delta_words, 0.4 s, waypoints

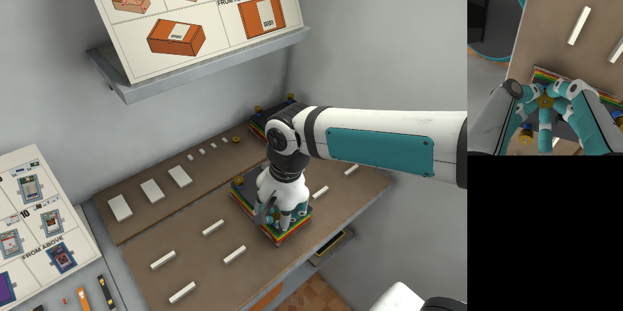R 92 537 347, 0 100 0, -8 0 100, 19, tips 0 -17 147, 16 -6 146, 10 15 147, -10 14 146, -16 -5 146. Base. Camera 648, -1 70 71, 100 1 0

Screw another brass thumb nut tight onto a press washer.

R down 2 cw 50 close 15t500519489i476508484m485477484r513478484l522510485 B500500500
